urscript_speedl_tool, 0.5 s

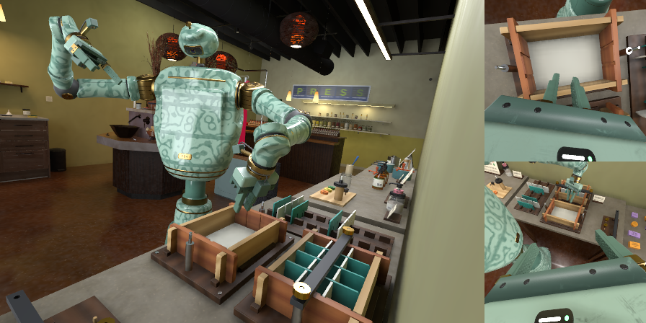R -438 -84 820, 75 62 -24, -15 -19 -97, 110. L 25 242 640, -23 91 35, 84 -1 55, 24. Base. Camera 1245, 2 18 98, 100 -10 0

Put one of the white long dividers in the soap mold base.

speedl(in_tool([0.000, 0.000, 0.000, 0.00, 0.00, 0.00]), a=5) # right
rq_move(0) # right
speedl(in_tool([-0.030, 0.238, 0.028, -0.30, 0.11, 0.59]), a=5) # left
rq_move(200) # left
set_base([0.000, 0.000, 0.000])
